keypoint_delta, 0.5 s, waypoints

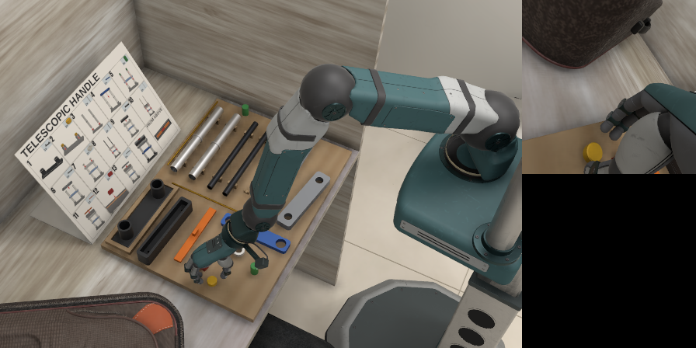R -105 1402 801, 0 100 0, -99 0 -15, 39, tips 15 20 124, 21 74 126, 4 74 125. Base. Camera 1456, 0 79 62, 100 -1 0

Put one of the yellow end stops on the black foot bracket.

R500519499496499500505499502t500500501i500500500m500500500 B500500500
